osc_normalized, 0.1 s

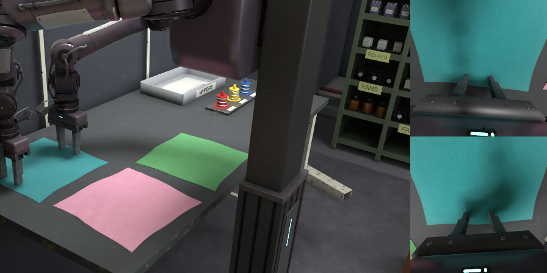R 511 56 16, 0 0 -100, 100 3 0, 46. L 505 267 16, 0 0 -100, -100 -3 0, 46. Base. Camera -432 948 671, 44 -79 -43, -86 -51 8

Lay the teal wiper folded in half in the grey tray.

[0.003, 0.001, -0.009, 0.000, 0.000, 0.000, 0.17, -0.002, -0.001, -0.008, 0.000, 0.000, 0.000, 0.17, 0.000, 0.000, 0.000]
